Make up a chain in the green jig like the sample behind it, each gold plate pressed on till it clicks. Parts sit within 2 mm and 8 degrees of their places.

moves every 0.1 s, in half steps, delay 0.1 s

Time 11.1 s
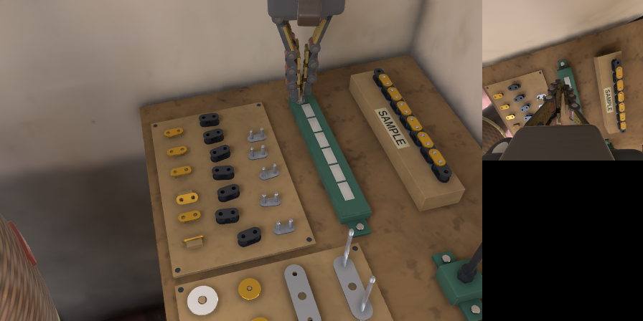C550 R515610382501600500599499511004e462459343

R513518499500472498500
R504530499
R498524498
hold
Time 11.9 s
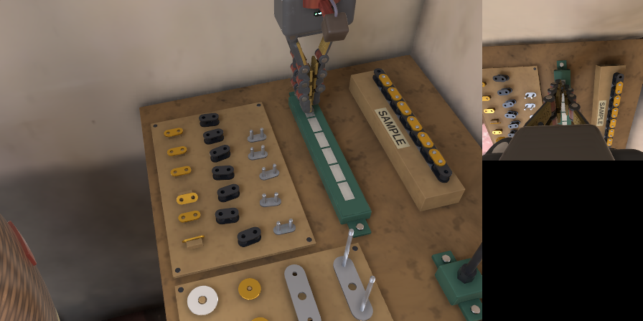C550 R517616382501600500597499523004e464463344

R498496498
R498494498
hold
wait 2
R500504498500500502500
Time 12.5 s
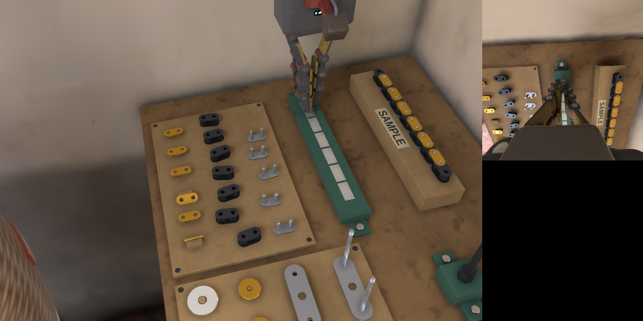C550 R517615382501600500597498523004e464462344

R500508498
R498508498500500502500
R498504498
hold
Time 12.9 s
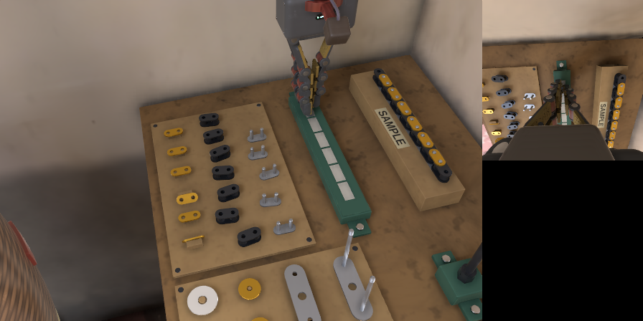C550 R517617382500600500597500523004e465464345

hold
R498500498500500500517
hold
hold
hold
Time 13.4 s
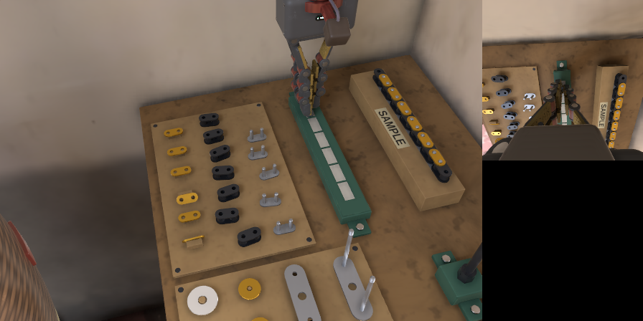C550 R517617382500600500597500523004e465464345

hold
hold
hold
hold
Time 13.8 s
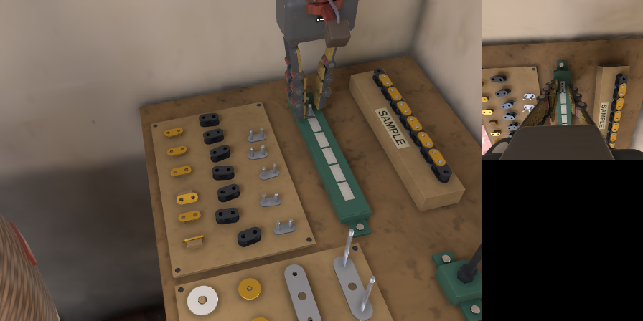C550 R517618382500600500597500523023e465464345

R498486498
R500468500
R497464497502510500500
R488476491500528500500
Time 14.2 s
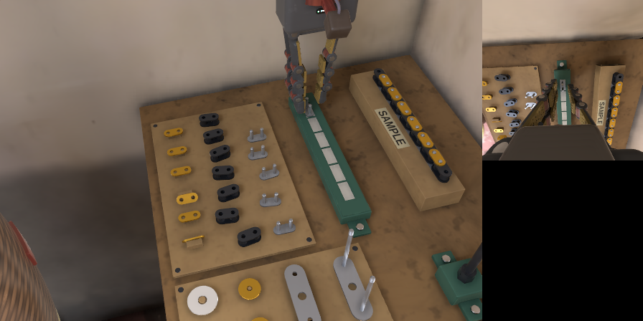C550 R516613381500600501598500517023e464461343

R479488485500542500500
R476492487500550500500
R475492484500558500500
R469494481500566500500
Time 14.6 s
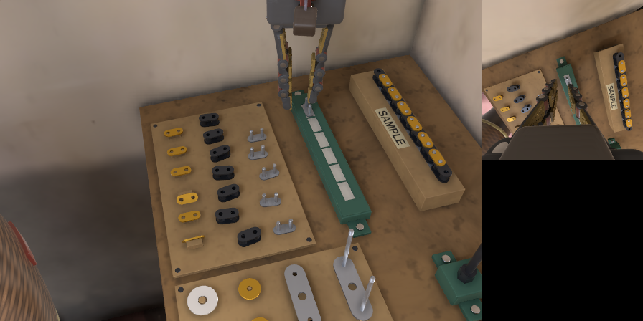C550 R512611379500600501599500484023e461458342

R465496480500572500500
R465498480500576500500
R467498481500576500500
R467500481500574502500
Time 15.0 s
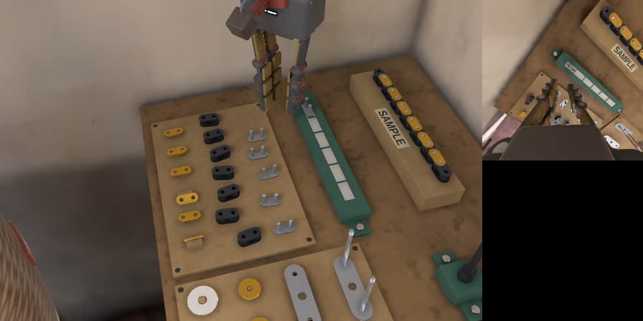C550 R504612374501600500570500429023e458454340

R469502481500568502500
R473504482500562500500
R475504482500554500500
R479504485500548500500
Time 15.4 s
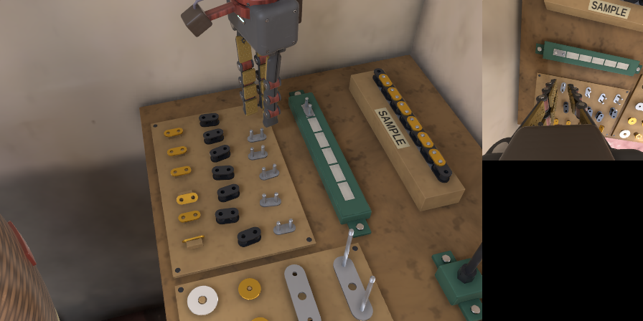C550 R499613371501600500537500407023e456453339

R484508490500536500500
R491514494
R498512498
hold
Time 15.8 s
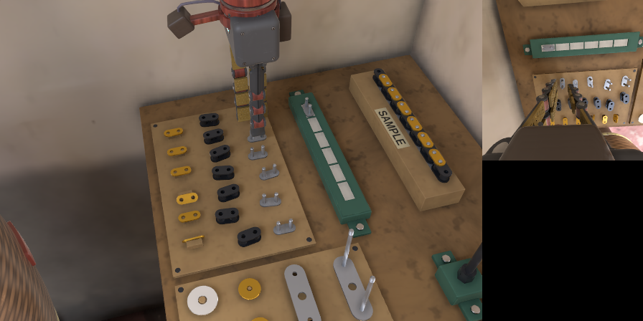C550 R497616370501600500522500402023e456454340

hold
hold
hold
R498508498
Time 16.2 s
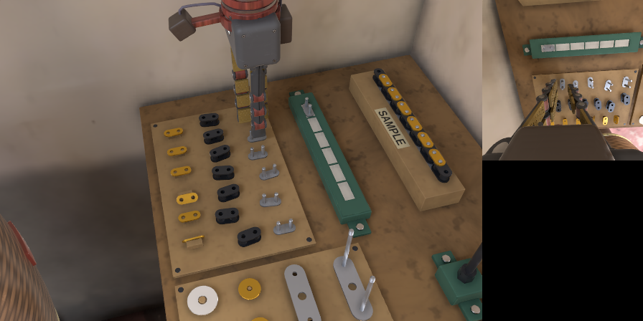C550 R497616370501600500522500402023e456454340

R500518498502498500500
R500518498
R498510498500500500477
hold
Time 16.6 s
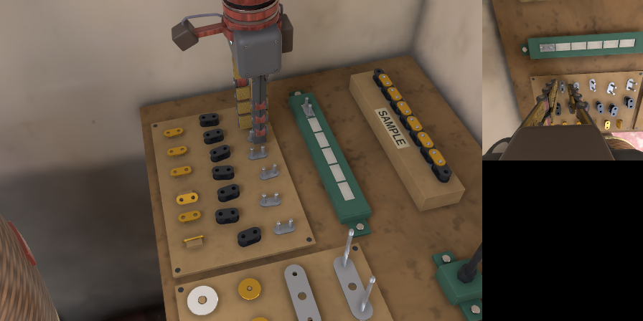C550 R497620370500600500522500403023e458457341

hold
hold
hold
hold
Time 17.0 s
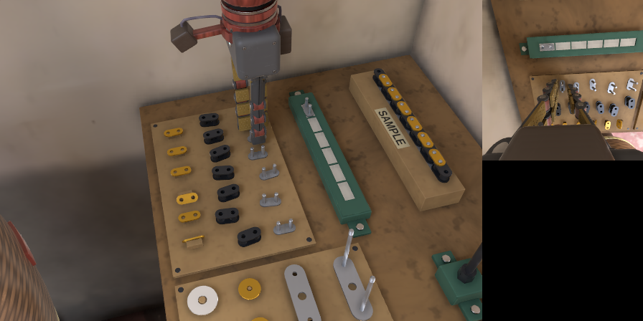C550 R497620370501600500522500403010e458457341

hold
hold
hold
hold
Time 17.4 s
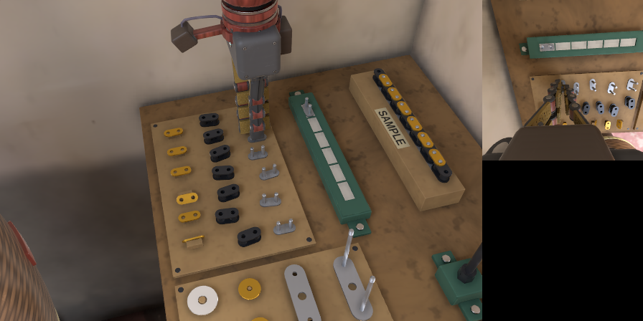C550 R497620370501600500522500403004e458457341

hold
R500498498
hold
hold
R498478498
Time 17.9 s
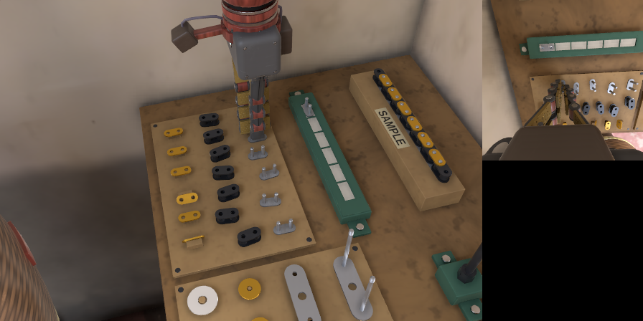C550 R497620370501600500522500403004e458457341

R500458498500496500500
R510460500500478500500
R520476502500456500500
R530484504500442500500
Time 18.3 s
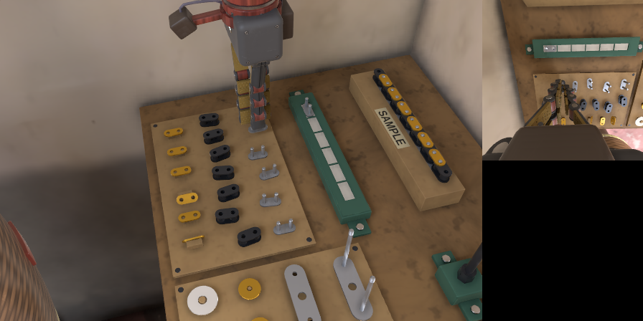C550 R498613370501600501533500406004e456453339

R532486503500434500500
R536486504500424500500
R538488504500416500500
R542490505500414500500
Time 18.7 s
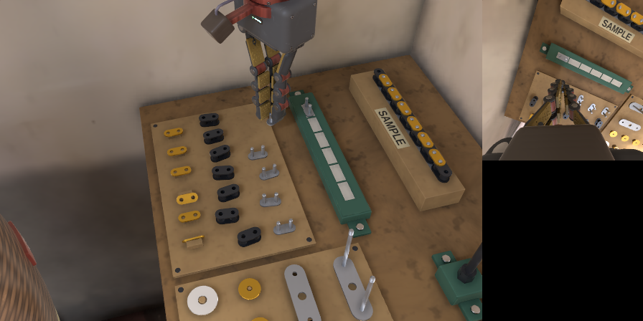C550 R507611372500600501582500442004e459454338

R540494505500414500500
R538498504500420498500
R534502503500428498500
R528502502500436500500
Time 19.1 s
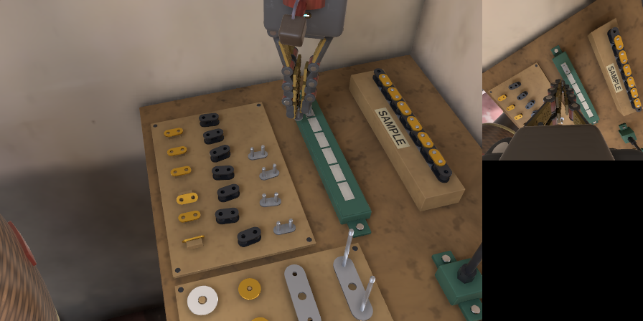C550 R516611373500600500600500498004e463458338

R522506501500446500500
R514518501502468498500
R504528501
R498522500
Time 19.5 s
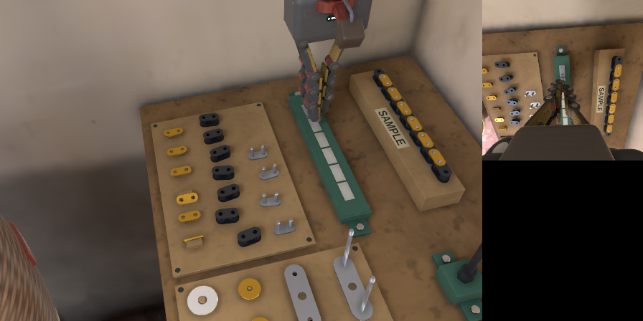C550 R519614374499600500597500524004e466462339

hold
hold
hold
R498498498
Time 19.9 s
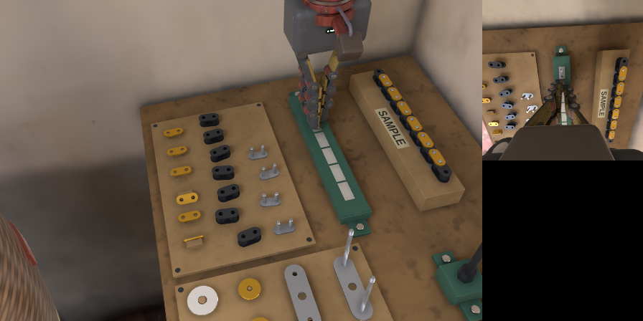C550 R519616374500600501597500523004e466462340

R498502498
R498502498
R498502498
hold
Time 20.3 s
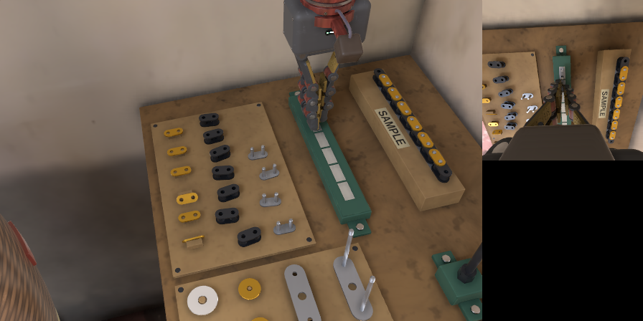C550 R519617374500600501597500523004e466463340

R498502498498500500500
hold
hold
R500500500
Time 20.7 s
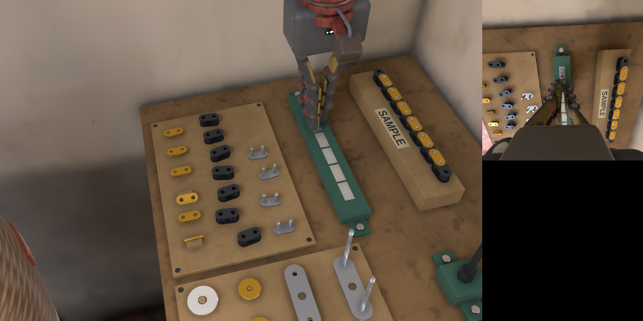C550 R519617374500600500597500523004e466463340

hold
R500500498
hold
R497500497
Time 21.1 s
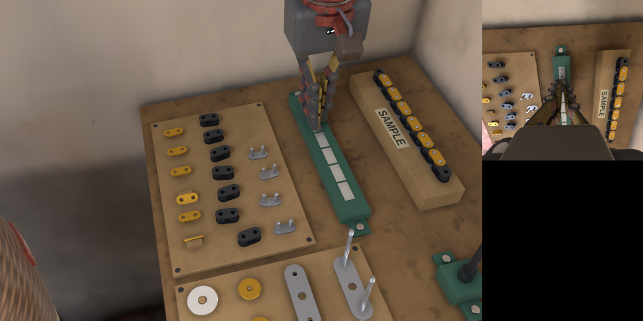C550 R519617374500600500597500523004e467463340

R494500499
R494502499
R497502497
hold
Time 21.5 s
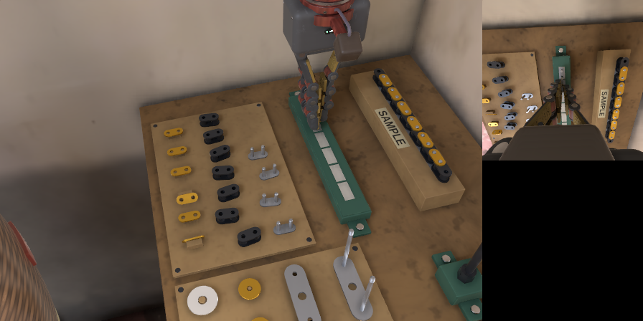C550 R519617374500600500597500523004e466463340

hold
R499500496
hold
R497500495
R495500495
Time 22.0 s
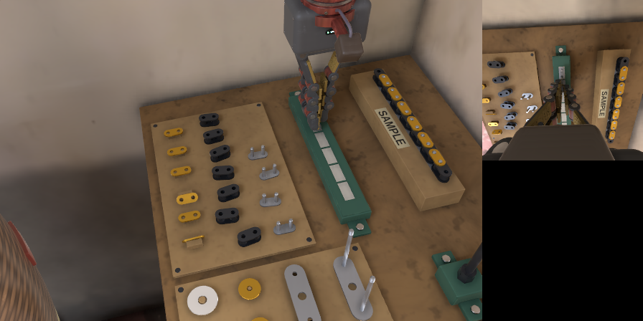C550 R519617374500600500597500523004e466463340

R495500497
R496498501
R498496502
R500498502
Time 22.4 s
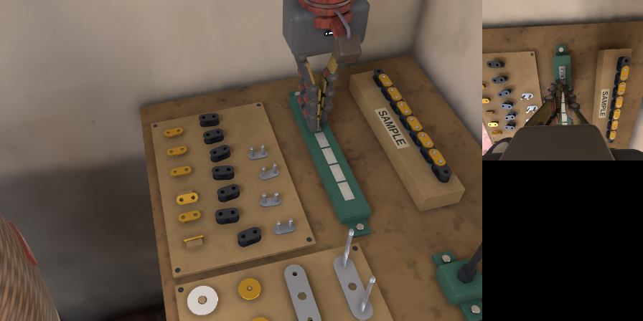C550 R519617374500600500597500523004e466463340

R500498500
R498498498
hold
Re513506505
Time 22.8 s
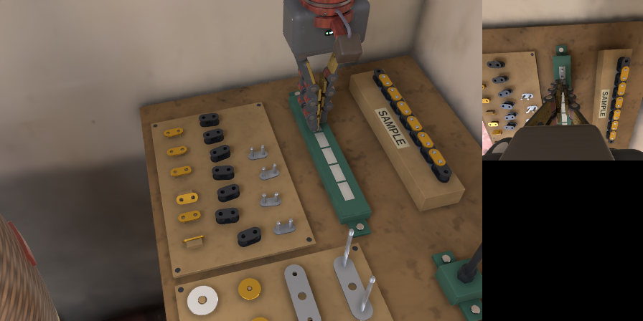C550 R519617374500600500597500523004e466463340

hold
hold
R498500498500500500517
hold
hold
